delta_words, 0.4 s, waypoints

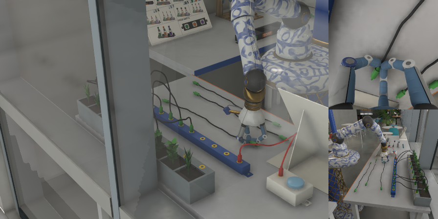R 257 1010 1621, -5 100 5, 77 1 64, 2, tips 0 -14 131, 1 2 131, -9 6 130. Base. Camera 1013, -2 47 88, 100 5 0

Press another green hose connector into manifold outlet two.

R left 6 up 34 near 2 ccw 4 close 2t500504498i495496497m502498499 B500500500
